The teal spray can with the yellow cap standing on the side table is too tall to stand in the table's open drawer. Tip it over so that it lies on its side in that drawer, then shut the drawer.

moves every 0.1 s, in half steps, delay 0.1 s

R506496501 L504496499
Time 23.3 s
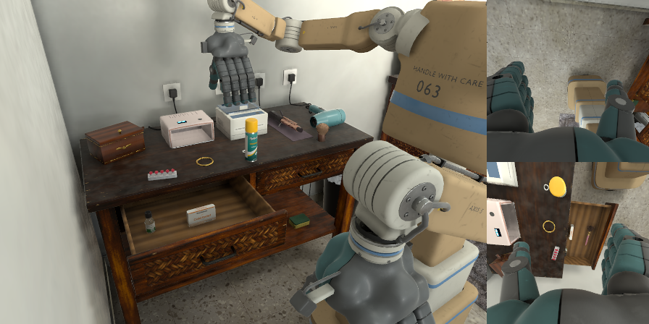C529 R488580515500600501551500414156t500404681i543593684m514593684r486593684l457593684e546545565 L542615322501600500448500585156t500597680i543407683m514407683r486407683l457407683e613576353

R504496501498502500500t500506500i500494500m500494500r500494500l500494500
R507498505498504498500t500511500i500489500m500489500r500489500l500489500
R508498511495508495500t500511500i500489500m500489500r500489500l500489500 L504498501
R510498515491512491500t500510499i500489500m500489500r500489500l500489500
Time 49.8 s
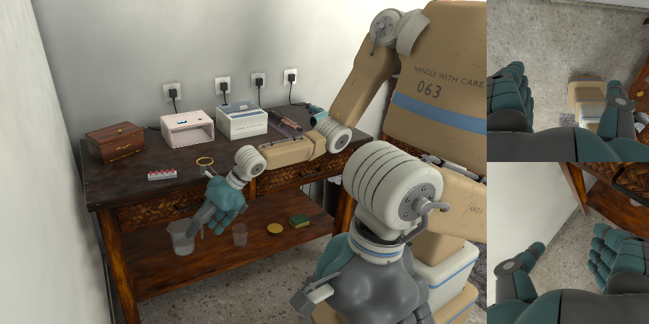C529 R470672456443582492537534587094t500439680i543559684m514559684r486559684l457559684e578615506 L542615322501600500448500585156t500597680i543407683m514407683r486407683l457407683e613576354

hold
hold
hold
hold
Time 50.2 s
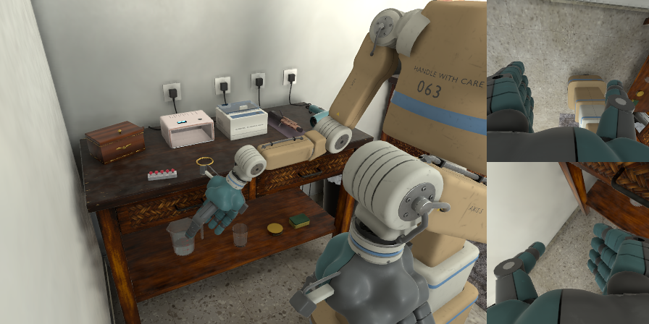C529 R470672456443582492537534587094t500439680i543559684m514559684r486559684l457559684e578615506 L542615322501600500448500585156t500597680i543407683m514407683r486407683l457407683e613576354

done
